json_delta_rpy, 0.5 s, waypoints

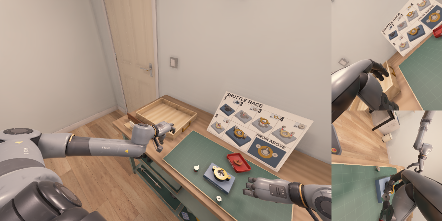R 501 -143 891, 48 18 -86, -33 94 2, 7, tips 17 29 108, 25 60 109, 6 44 68, -13 41 60. L 549 280 926, 34 4 -94, -92 21 -33, 69, tips 16 -4 124, 27 -89 125, 6 -89 125, -13 -40 67. Camera 126 44 1440, 71 41 -57, 50 -87 0

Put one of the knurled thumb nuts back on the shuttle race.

{"right": {"position": {"x": 18.2, "y": 61.6, "z": 28.3}, "rotation": {"roll": -6.3, "pitch": 18.0, "yaw": -5.0}, "grip": 0.05, "thumb": {"thumb_x": 0.3, "thumb_y": 1.1, "thumb_z": -0.5}, "index": {"index_x": 0.0, "index_y": -2.2, "index_z": -1.1}, "middle": {"middle_x": 0.0, "middle_y": 0.0, "middle_z": -0.1}, "ring": {"ring_x": 0.1, "ring_y": -0.4, "ring_z": 0.1}}, "left": {"position": {"x": 0.4, "y": 0.2, "z": -0.3}, "thumb": {"thumb_x": 0.1, "thumb_y": -0.1, "thumb_z": 0.0}, "index": {"index_x": 0.3, "index_y": -0.2, "index_z": 0.0}, "middle": {"middle_x": 0.0, "middle_y": -0.2, "middle_z": 0.0}, "ring": {"ring_x": -0.1, "ring_y": -0.1, "ring_z": -0.4}}}
